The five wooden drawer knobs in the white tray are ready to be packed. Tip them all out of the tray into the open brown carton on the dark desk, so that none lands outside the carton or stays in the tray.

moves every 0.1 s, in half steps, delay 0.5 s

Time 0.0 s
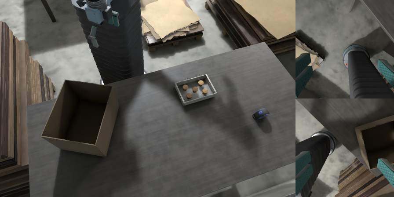C562 R456649404501600500453501412120e409600441 L581678521500600500453500412120e529631548

hold
R497500499
R495502494499500498500
R488506483500498496500
R479512472500498491500
R472520462499498487500
R468530453500496485500
R464542446499494483500
R465554443498494481500
R472568443500494480500
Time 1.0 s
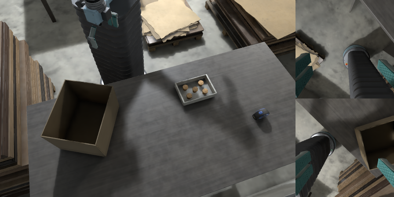C562 R455650403502600500454501411120e407601440 L581678521500600500453500412120e529632548

R482582442499492478500
R497596446498490477500
R519608454498488477500
R541616464496486478500
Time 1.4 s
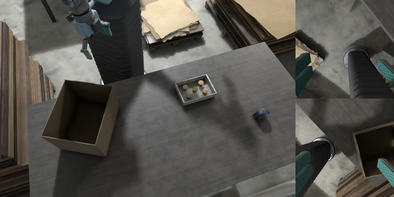C562 R448656393514599501457507410120e397611433 L581678521500600500453500412120e529632548

R564616477496484478500e528646474
R593616492495482476500e553650480
R616604508494480477500
R638592523494478477500
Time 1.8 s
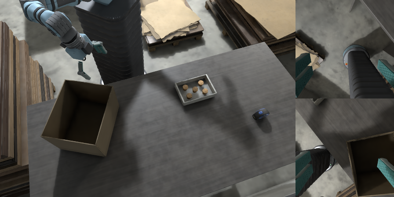C562 R444673381531595503464514408120e388634423 L581678520500600500453500412120e529632548

R652574538494478477500
R661554554493478479500
R665536567491476480500
R658518575489478481500
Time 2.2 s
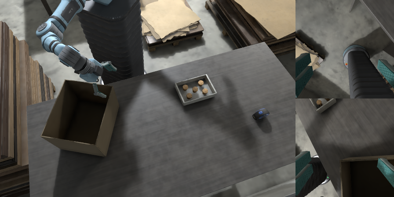C562 R454694376545589506477519405120e394664417 L581678520500600500453500412120e529631548

R647502580489478481500
R634488582489480481500
R621480581490480483500
R600476573490482487500
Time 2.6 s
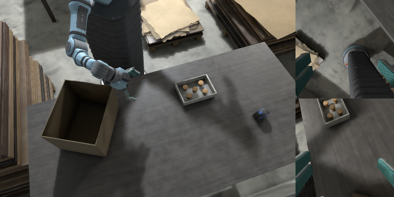C562 R488714383559580513499517402120e417687419 L581678520500600500453500412120e529631548

R578476561491486489500
R560478549493490490500
R537484533497494493500
R516492517
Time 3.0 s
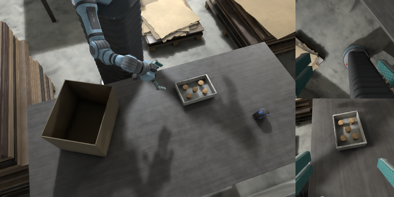C562 R519716399566573518517509402120e440695428 L581678520500600500453500412120e529632548

hold
hold
hold
hold
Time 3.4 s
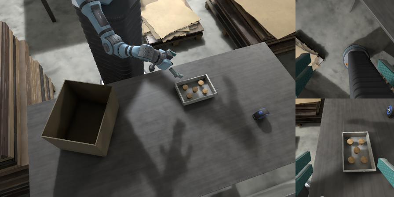C562 R537711413569569521528501404120e454696435 L581678520500600500453500412120e529632548

R511522504500498500460
R523544507500500500460
R526554508500500500460
R522550510500500500460
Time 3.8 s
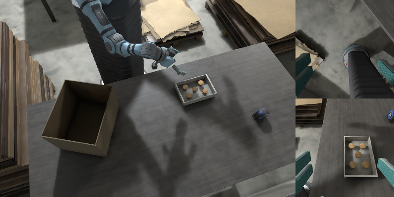C562 R539710415570568521529500404120e456696436 L581678520500600500453500412120e529632548

R513532505500500500460
R503512501498502501460
R498502501498500501467
R498500501500500500500
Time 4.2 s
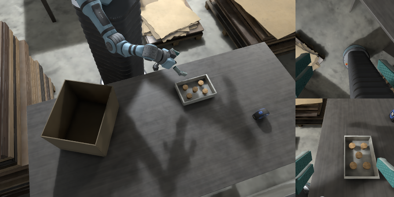C562 R542715415570568522529500404112e457696438 L581678520500600500453500412120e529632548

hold
hold
hold
R501508502e500510500 L500508500e500506500
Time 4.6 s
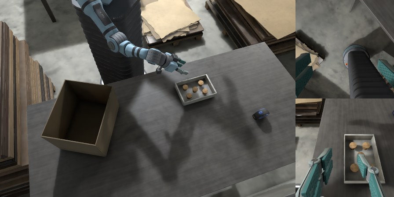C562 R545722416570568521529500404042e459697440 L581678520500600500453500412120e529632548

R501522502e500524500 L498522501e500520500
R498538501e500540500 L498538501e498536501
R500548500e498548501 L500548500e500544500
R500552500e498548501 L500552500e500548500
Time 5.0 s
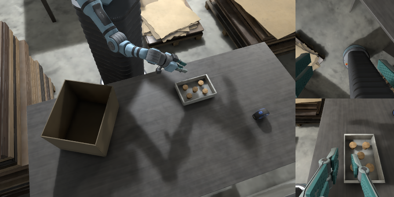C562 R545722416570568521529500404026e459697440 L581678520500600500453500412120e529632548

R500546500e498546501 L500548500e500546500
R500546500e500548500 L498548501e500548500
R500544500e500546500 L498544501e500546500
R498542501e500546500 L498540501e500544500
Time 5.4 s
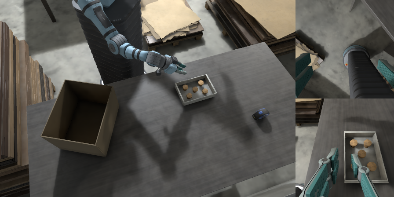C562 R545728416570568521529500404026e459702440 L581684520500600500453500412120e529635548

R498532501e499544498 L498532501e500544500
R500516500e502526499 L498516501e500528500
Le500508500
hold
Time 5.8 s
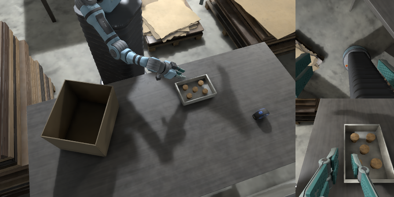C562 R545739416570568521529500404026e458712440 L581695520499600500453500412120e529646548

hold
hold
R511512504
R523522507
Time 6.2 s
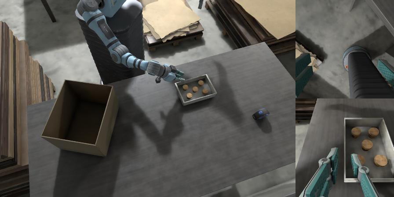C562 R545744416570568521529500404026e459720440 L581701520500600500453500412120e529654548

R531530510
R535534510
R535536510
R532534512
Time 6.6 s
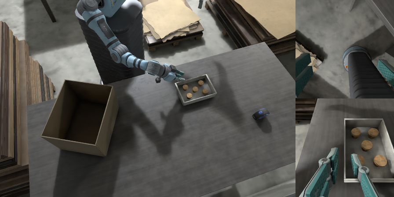C562 R545744416570568521529500404026e459720440 L581700520500600500453500412120e529654548

R526528508
R520522504
R512516503
R508510503
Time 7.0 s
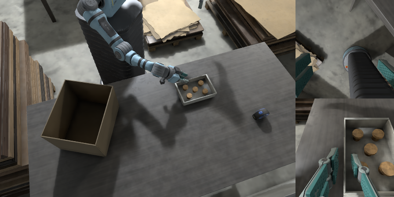C562 R552751418570568522530501404026e464717442 L581700520500600500453500412120e529654548

hold
hold
hold
R500500500500500500474
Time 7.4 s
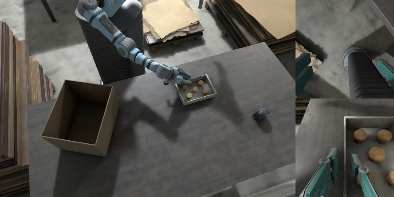C562 R557756420570568522529501404026e469712444 L581700520500600500453500412120e529654548

hold
hold
hold
hold
hold
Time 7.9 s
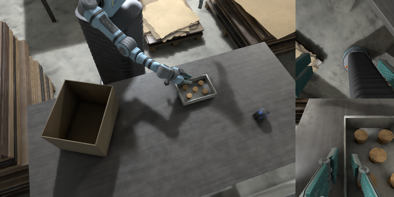C562 R558757420570568521529500404026e470711444 L581701520500600500453500412120e529654548

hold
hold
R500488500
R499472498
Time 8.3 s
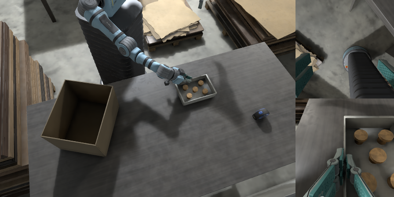C562 R558757420570568521529500404004e470710444 L581701520500600500453500412120e529654548

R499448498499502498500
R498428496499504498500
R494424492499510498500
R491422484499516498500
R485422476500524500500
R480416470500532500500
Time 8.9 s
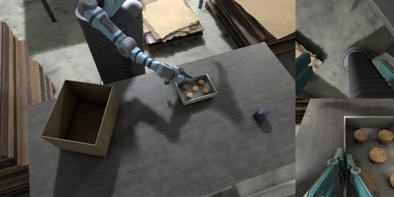C562 R558754420569569521529501404004e470711444 L581701520500600500453500412120e529654548

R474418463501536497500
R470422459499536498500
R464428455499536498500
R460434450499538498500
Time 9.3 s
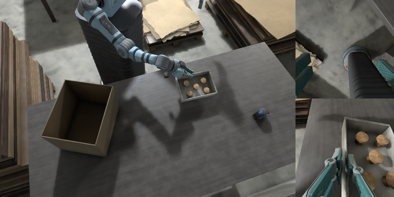C562 R556738418571569514519500402010e468713444 L581701520500600500453500412120e529654548

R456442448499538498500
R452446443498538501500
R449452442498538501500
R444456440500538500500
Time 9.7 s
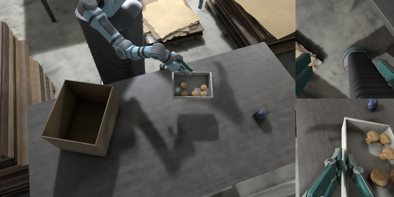C562 R550721410573569495493500400010e466713442 L581701520500600500453500412120e529654548

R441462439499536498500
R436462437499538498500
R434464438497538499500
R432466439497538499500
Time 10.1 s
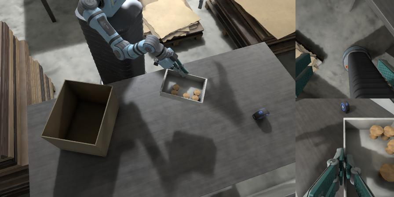C562 R540709398569569476466500406004e464711438 L581701520500600500453500412120e529654548

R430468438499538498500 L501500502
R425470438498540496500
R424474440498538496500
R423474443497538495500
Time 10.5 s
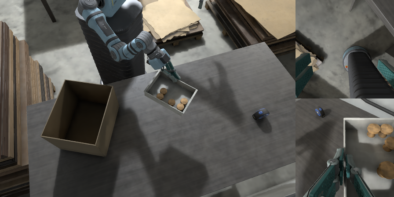C562 R528701386560568459442502418004e461707433 L581701520500600500453500412120e529654548

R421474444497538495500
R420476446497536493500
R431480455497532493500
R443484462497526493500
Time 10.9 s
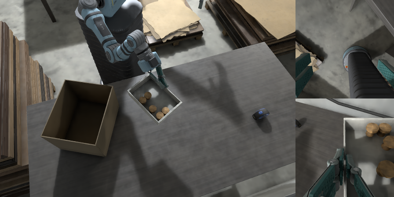C562 R513695373548567444422503437004e455704428 L581701520500600500453500412120e529654548

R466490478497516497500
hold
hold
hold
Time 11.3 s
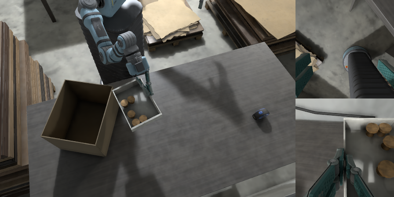C562 R497690361536564432409508459004e448701423 L581701520500600500453500412120e529654548

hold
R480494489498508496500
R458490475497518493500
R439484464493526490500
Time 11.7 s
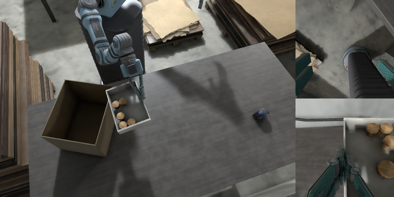C562 R491689357530563428406510468004e445701421 L581701520500600500453500412120e529654548

R429482460490532487500
R425482462489532485500
R423482463488532483500
R427482465486532484500
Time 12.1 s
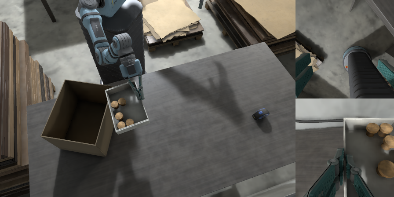C562 R488688356529562427405511472004e444701421 L581701521500600500453500412120e529654548

R429482469484532483500
R429484475484530483500
R430484477482530484500
R432486481480530485500
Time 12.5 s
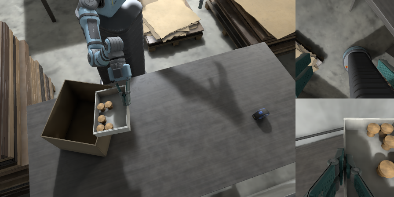C562 R476686348519556419402519490004e435700418 L581701520500600500453500412120e529654548

R433488484480528485500
R435488488478528486500
R437490492477528488500
R441490496477528488500
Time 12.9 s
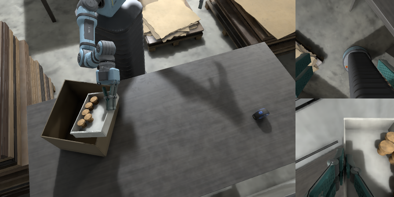C562 R458682341505544410407534511004e422700416 L581701520500600500453500412120e529654548

R445492499474528488500
R451492503473526488500
R454492506473526490500
R458490510472524491500
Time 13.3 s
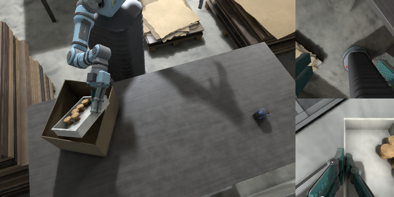C562 R444680337490529405415547524004e410699416 L581701520500600500453500412120e529654548

R465490516470522492500
R475486522467518491500
R482482528465514492500
R487478534464510493500
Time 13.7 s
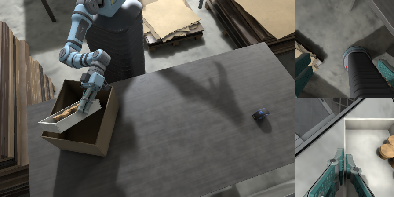C562 R434678337475514404424558528004e401697417 L581701520500600500453500412120e529654548

R490476540464508493500
R491474544462504493500
R495474546462502493500
R496474548462500493500
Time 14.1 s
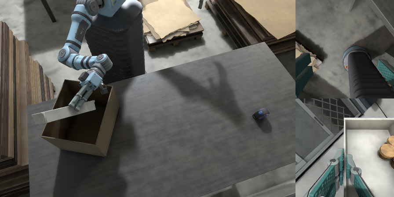C562 R427676340460493409433571524004e399699418 L581701520500600500453500412120e529654548

R495476551462500493500
R493480552462498493500
R493482552462498493500
R493484552461498492500
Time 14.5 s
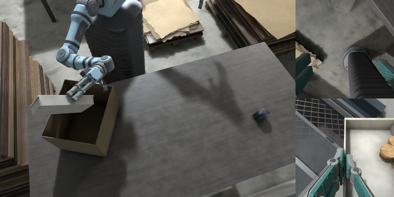C562 R425671349456471415438578505004e396700419 L581701520500600500453500412120e529654548

R491488552463496491500
R490492551463496491500
R489494549463496491500
R491496542465498492500
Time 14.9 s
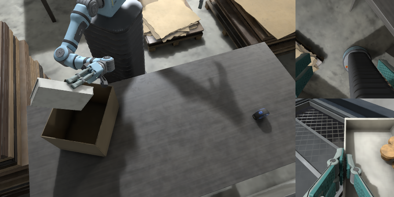C562 R425667358456453423441579485004e393700421 L581701520500600500453500412120e529654548

R491500533473498493500
R493502519484500494500
hold
hold
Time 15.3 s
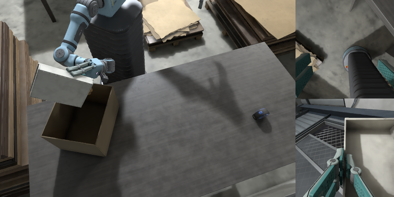C562 R424664369456437437447576462004e391702422 L581701520500600500453500412120e529654548

hold
hold
hold
R516496497506494504500
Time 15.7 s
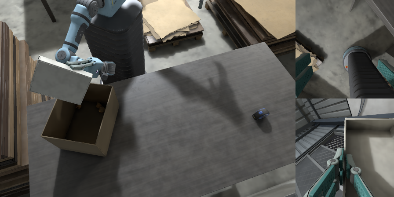C562 R422664376453428449452569446004e392707423 L581701520500600500453500412120e529654548

R532494492515486504500
R545494488521480508500
R556496488523478512500
R566496485524476513500
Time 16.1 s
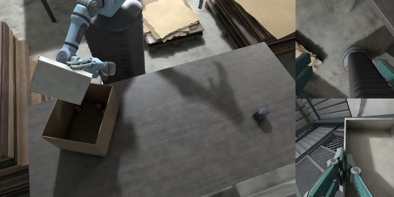C562 R422664376453428449452569446004e392707424 L581701520500600500453500412120e529654548

R568498486525474515500
R572502485525472517500
R575504486525472517500
R580506487524472518500
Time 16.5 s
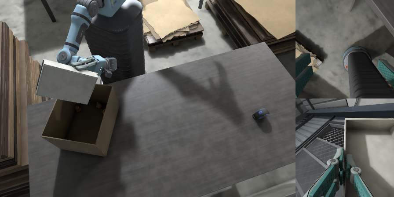C562 R429663373461433437455574450004e393708424 L581701520500600500453500412120e529654548

R583508488522472519500
R584512490522470519500
R585516494521470521500
R587518498519470522500
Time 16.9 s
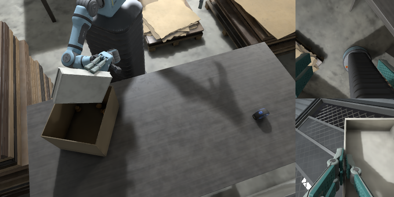C562 R443663370480444420456578456004e397712424 L581701520500600500453500412120e529654548

R588520499519470522500
R589522501516468521500
R589524503514468522500
R587526507513468523500
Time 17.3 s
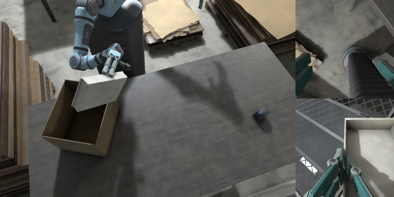C562 R458665368499455411455580460004e405717425 L581701520500600500453500412120e529654548

R586528511513468525500
R584530516513468523500
R585532518511468524500
R582532520509468524500
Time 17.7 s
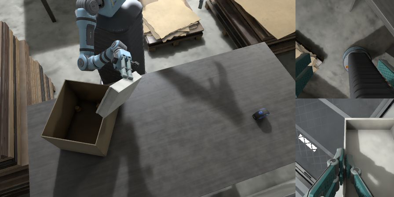C562 R477669367523470408451579462004e415722426 L581701520500600500453500412120e529654548

R581534522507468525500
R579536528506466523500
R576536531505466524500
R572538533502466523500
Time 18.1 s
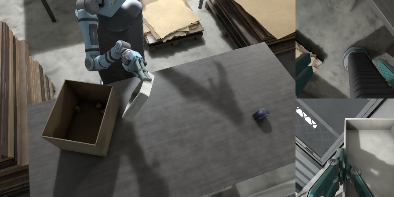C562 R495675369547484413448574458004e423724428 L581701520500600500453500412120e529654548

R570540534502466523500
R566540538502468523500
R563542542500468524500
R561544542497466523500
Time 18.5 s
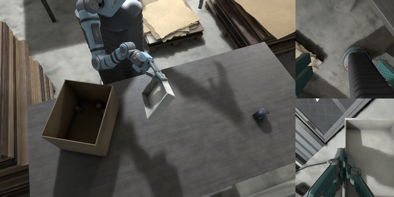C562 R514683374568500427446567449004e432724430 L581701520500600500453500412120e529654548

R558544544497466523500
R551544545497468523500
R547544545495468522500
R543544546492466521500
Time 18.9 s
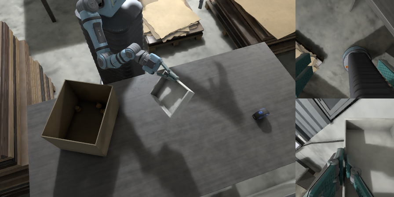C562 R527691380580512442447560439004e440724432 L581701520500600500453500412120e529654548

R541546547492466521500
R537548547490466522500
R532548547489468520500
R528548547489468520500
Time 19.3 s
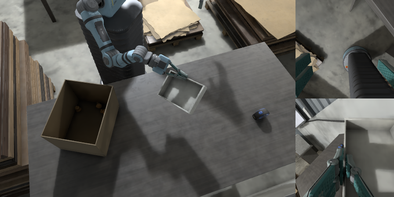C562 R540700388589525461454550427004e448723435 L581701520500600500453500412120e529654548

R524548544487468519500
R521550541486468517500
R518548538486468517500
R513550538486468517500
